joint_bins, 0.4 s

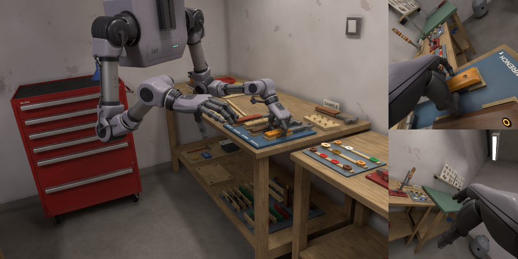R joints -5 12 136 18 -59 3, 494 -250 276, 53 18 -83, 82 13 56, 96, tips 15 -12 123, 26 105 124, 5 106 125, -16 106 122, -40 102 103. L joints -10 18 110 27 -64 -15, 422 317 30, -1 0 -100, -94 34 0, 27, tips 15 -18 109, 23 -75 110, 5 -45 64, -12 -42 58, -28 -40 52. Torso joints 600. Base. Camera 987 -949 606, -60 71 -36, 78 61 -8

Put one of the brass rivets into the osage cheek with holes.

128 128 128 128 128 128 255 128 128 128 128 128 128 128 128 128 128 128 128 128 128 128 130 134 136 129 121 138 73 128 127 127 128 129 128 128 129 132 128 129 132 128 129 132 128 128 128 128
